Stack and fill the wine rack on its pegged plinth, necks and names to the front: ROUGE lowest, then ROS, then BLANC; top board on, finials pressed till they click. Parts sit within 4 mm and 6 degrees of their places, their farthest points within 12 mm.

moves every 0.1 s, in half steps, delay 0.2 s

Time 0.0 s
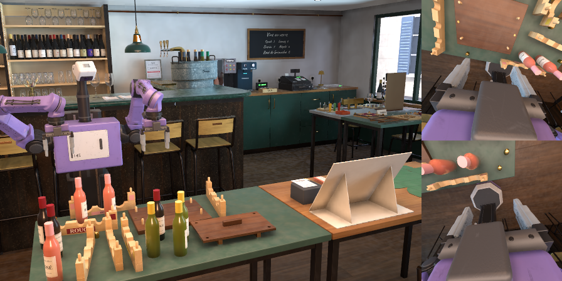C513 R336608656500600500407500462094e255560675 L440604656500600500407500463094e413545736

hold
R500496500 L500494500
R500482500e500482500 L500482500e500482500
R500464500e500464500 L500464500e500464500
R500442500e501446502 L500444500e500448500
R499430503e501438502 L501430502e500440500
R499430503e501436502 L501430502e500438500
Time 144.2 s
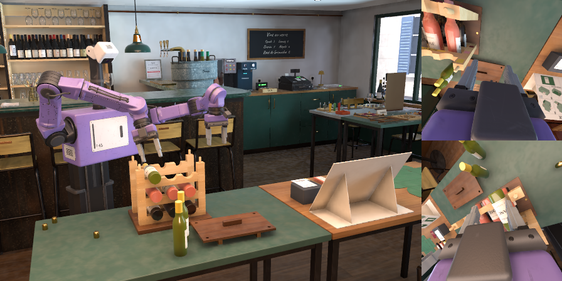C513 R442606619531590470407536510060e346532621 L507602665500600500594500535061e485570742

R534500352545572443500
R534506356548570444500
R530524367550570445500
R529548382554568447500
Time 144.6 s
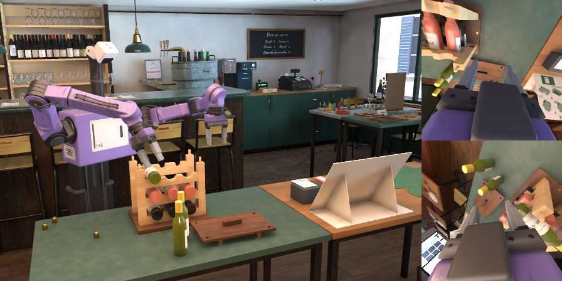C513 R447606598547585475432553551060e340541610 L507602665500600500594500535061e485570742

R525578399558566447500
R520602417561562448500
R518620430565560451500
R516628440567558452500
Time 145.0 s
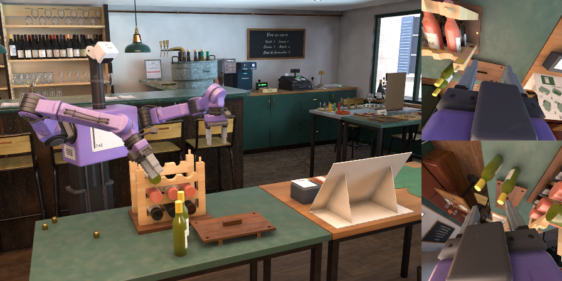C513 R451615582561577479469547583060e337553602 L507602665500600500594500535061e485570742

R516626444566552454500e500602466
R515618451562546459500
R511596460551536469500
R508570471540526477500
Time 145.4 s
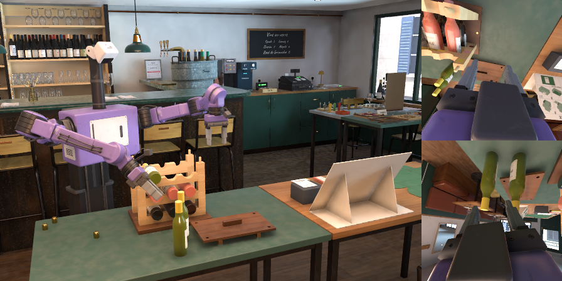C513 R454633573573567485503519598060e337568596 L507602665500600500594500535061e485570742

R504542482524516485500
hold
hold
hold
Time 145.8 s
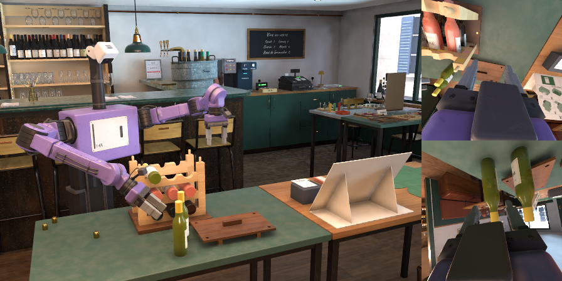C513 R455642569577562488515501599060e337577595 L507602664500600500594500535061e485570742

hold
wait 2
R509508500500500500520
R520518499
R537536497
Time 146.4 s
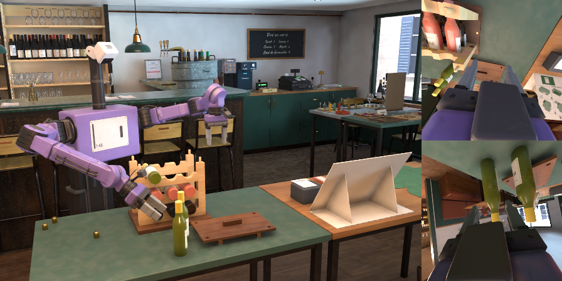C513 R455642569578562487516500599060e337577595 L507602665500600500594500535061e485570742

R551552494
R562564490
R568568487
R566566488
